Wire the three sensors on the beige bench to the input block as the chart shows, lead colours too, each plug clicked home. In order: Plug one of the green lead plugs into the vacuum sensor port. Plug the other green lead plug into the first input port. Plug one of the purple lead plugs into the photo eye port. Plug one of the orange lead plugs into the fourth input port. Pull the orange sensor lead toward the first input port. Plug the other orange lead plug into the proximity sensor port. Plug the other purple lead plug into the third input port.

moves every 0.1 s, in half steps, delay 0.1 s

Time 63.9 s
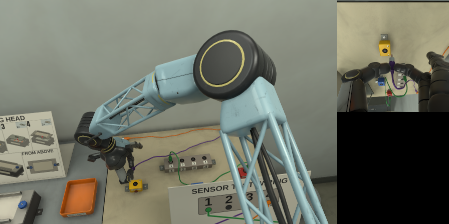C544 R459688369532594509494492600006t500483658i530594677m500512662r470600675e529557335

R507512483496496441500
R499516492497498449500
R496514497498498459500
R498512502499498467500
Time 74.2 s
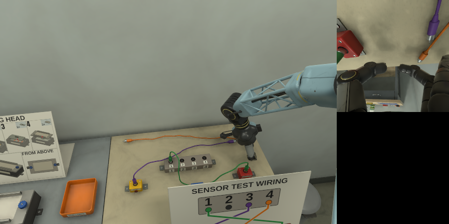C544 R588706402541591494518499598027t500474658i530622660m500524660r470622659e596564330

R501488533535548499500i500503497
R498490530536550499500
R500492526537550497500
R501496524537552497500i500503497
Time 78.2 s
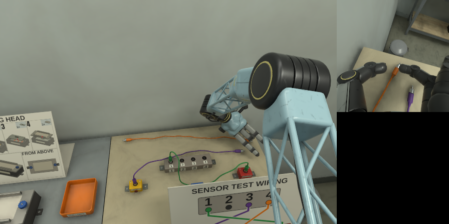C544 R589705426569571510528486405027t500474658i530625657m500524660r470622659e559570343

hold
hold
hold
hold
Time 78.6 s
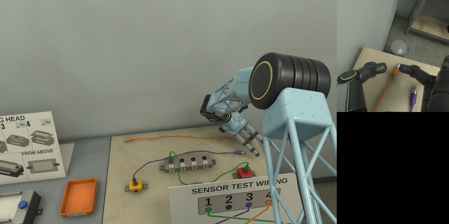C544 R589705426569571510528486405027t500474658i530625657m500524660r470622659e559570343

hold
hold
hold
hold
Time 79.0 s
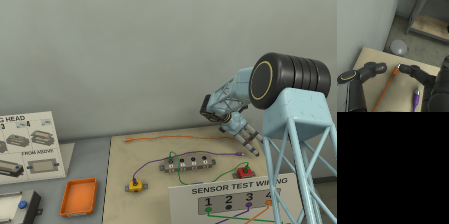C544 R589705426569571510528486405027t500474658i530625657m500524660r470622659e559570343

hold
hold
hold
hold
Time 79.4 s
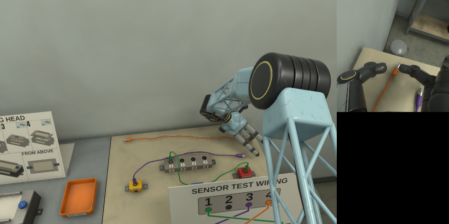C544 R589705426569571510528486405027t500474658i530625657m500524660r470622659e559570343

hold
hold
hold
hold
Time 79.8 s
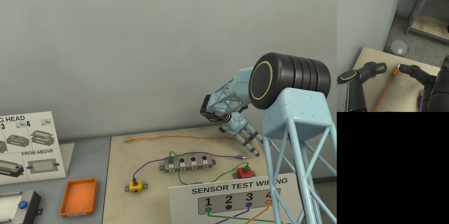C544 R589705426569571510528486405027t500474658i530625657m500524660r470622659e559570343

hold
hold
hold
hold
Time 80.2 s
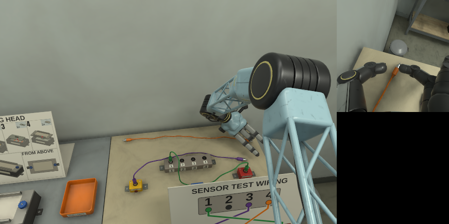C544 R589705426569571510528486405027t500474658i530625657m500524660r470622659e559570343

hold
hold
hold
hold
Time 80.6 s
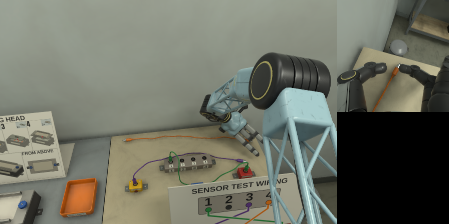C544 R589705426569571510528486405027t500474658i530625657m500524660r470622659e559570343

hold
hold
hold
hold
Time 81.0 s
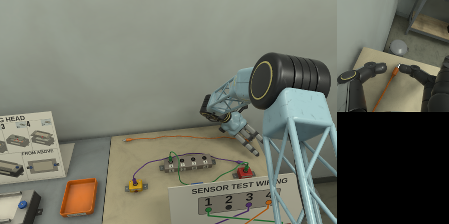C544 R589705426569571510528486405027t500474658i530625657m500524660r470622659e559570343

hold
hold
hold
hold
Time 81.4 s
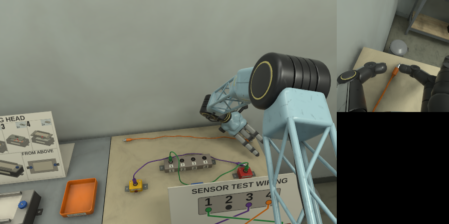C544 R589705426569571510528486405027t500474658i530625657m500524660r470622659e559570343

hold
hold
hold
hold
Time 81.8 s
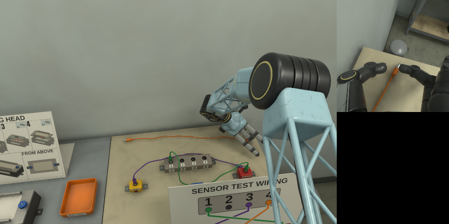C544 R589705426569571510528486405027t500474658i530625657m500524660r470622659e559570343

hold
hold
hold
hold
